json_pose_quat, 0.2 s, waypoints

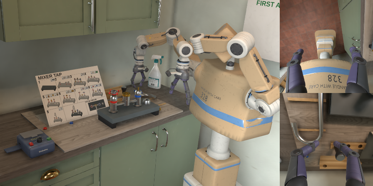R 181 -663 141, 2 2 -100, 97 23 2, 39, tips 0 -28 146, 0 28 147. L 283 -33 307, 0 0 -100, 0 -100 0, 126, tips 0 75 146, 0 -74 147. Base. Camera 1146 1152 864, -45 -82 -35, -89 46 6
{"right": {"position": [0.181, -0.663, 0.141], "rotation": [0.002, 0.622, 0.783, 0.013], "gripper": 0.039, "thumb": [0.000, -0.028, 0.146], "index": [0.000, 0.028, 0.147]}, "left": {"position": [0.283, -0.033, 0.307], "rotation": [0.000, -1.000, 0.000, 0.001], "gripper": 0.126, "thumb": [0.000, 0.075, 0.146], "index": [0.000, -0.074, 0.147]}, "base": [0.000, 0.000, 0.000]}

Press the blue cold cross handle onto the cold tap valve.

{"right": {"position": [0.156, -0.707, 0.124], "rotation": [0.004, 0.688, 0.725, 0.007], "thumb": [0.000, -0.028, 0.147], "index": [0.000, 0.027, 0.147]}, "left": {"rotation": [0.001, -1.000, 0.000, 0.001]}}
